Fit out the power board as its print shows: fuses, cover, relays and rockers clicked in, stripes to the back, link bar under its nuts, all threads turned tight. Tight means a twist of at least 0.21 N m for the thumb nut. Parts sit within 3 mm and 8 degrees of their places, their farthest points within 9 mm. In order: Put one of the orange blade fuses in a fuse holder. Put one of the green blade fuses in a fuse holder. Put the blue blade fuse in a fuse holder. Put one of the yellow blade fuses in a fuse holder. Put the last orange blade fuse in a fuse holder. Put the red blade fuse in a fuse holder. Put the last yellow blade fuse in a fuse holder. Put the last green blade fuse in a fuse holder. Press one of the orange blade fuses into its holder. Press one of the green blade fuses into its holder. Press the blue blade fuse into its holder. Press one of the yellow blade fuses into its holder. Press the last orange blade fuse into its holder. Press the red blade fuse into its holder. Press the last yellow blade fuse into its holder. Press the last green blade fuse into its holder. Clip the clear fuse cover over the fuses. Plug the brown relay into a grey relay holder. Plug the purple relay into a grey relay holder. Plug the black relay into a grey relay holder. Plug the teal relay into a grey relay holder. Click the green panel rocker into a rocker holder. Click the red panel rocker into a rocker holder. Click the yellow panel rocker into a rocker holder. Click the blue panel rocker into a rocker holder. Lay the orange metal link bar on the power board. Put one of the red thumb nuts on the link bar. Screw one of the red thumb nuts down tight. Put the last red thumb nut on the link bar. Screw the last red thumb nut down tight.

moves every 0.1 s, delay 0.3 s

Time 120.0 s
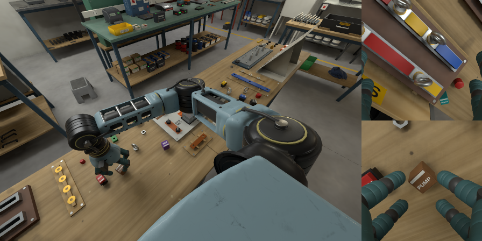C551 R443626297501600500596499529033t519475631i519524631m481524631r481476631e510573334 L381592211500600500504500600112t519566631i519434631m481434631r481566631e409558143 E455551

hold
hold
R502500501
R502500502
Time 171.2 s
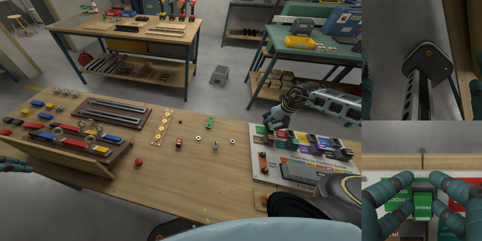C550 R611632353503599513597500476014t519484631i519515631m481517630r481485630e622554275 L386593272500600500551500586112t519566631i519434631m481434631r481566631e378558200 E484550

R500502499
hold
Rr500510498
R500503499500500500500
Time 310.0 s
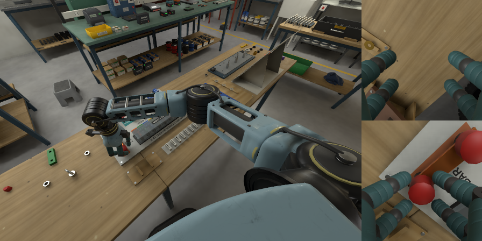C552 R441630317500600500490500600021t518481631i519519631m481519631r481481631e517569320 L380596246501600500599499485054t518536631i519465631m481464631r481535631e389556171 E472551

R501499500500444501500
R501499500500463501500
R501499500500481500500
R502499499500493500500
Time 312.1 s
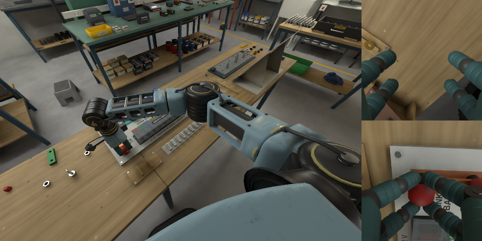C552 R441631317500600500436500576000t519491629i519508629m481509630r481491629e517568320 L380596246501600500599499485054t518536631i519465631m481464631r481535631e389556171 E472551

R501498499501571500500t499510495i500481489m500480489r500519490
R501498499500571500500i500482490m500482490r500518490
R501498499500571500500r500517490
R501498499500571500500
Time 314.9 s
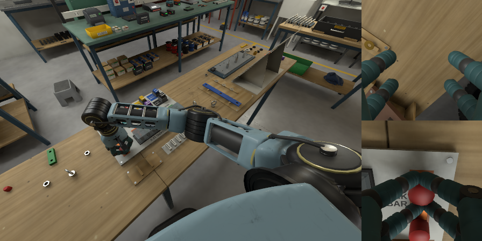C552 R441631317500600499431500428000t519492630i519504629m481509630r481495629e517585313 L380596246501600500599499485054t518536631i519465631m481464631r481535631e389556171 E472551

R501496499t500473499i500541502m500529500r500461502
Rt500485499m500518499r500478499
R501496499i500510499r500491499
R502483499500500500500i500502500r500498500
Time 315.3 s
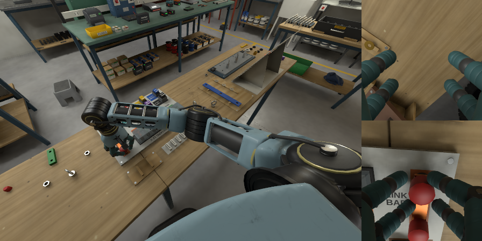C552 R441630317500600499433500426034t518472632i519522632m481525632r481477632e517584313 L380596246501600500599499485054t518536631i519465631m481464631r481535631e389556171 E472551

R503468499500499500500
R510457498500494501500i500499500e504479514
R519453495500488500500e513469523
R535455490501478500500e528462531
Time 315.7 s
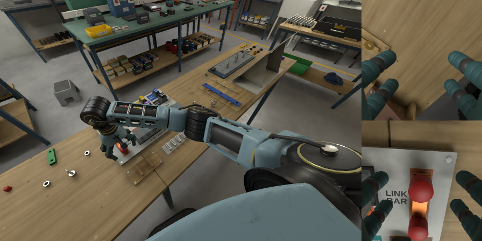C552 R441628317500600499432500426071t518457631i519544631m481542631r481457631e517584313 L380596246501600500599499485054t518536631i519465631m481464631r481535631e389556171 E472551

R547460486500470499500e539457533
R549469486499470499500e539459527
R541477488499475498500e533465519
R525486492499484498500e519477510
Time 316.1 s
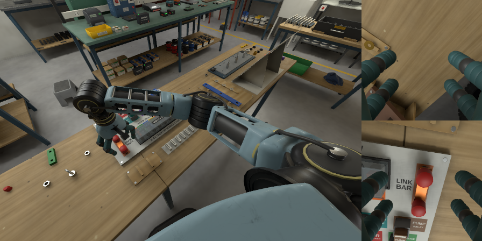C552 R449611314499600501447500415070t518457631i519543631m481543631r481457631e526571324 L380597246501600500599499485054t518536631i519465631m481464631r481535631e389556171 E472551

R512494496
R504498499499498499500
hold
hold
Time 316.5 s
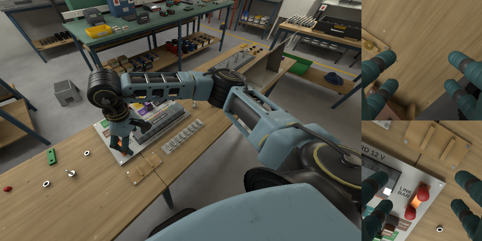C552 R460603311499600501472501404070t518457631i519543631m481543631r481457631e534561329 L380596246501600500599499485054t518536631i519465631m481464631r481535631e389556171 E472551

hold
hold
hold
hold
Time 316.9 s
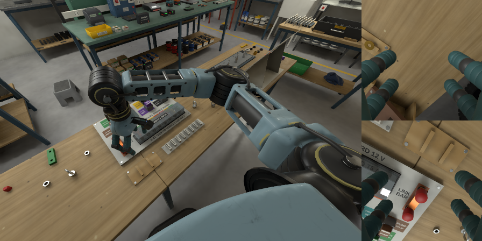C552 R461603311500600500473500404070t518457631i519543631m481543631r481457631e535561329 L380596246501600500599499485054t518536631i519465631m481464631r481535631e389556171 E472551

hold
hold
hold
hold
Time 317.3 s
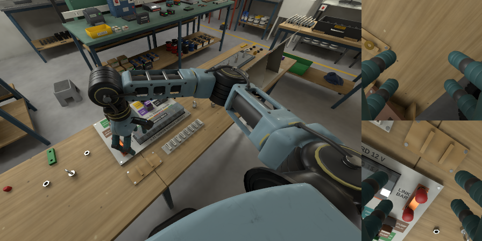C552 R461603311500600500473500404070t518457631i519543631m481543631r481457631e534561329 L380596246501600500599499485054t518536631i519465631m481464631r481535631e389556171 E472551

hold
hold
hold
hold
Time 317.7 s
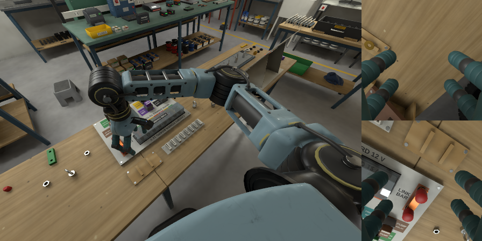C552 R461603311500600500473500404070t518457631i519543631m481543631r481457631e534561329 L380596246501600500599499485054t518536631i519465631m481464631r481535631e389556171 E472551

done
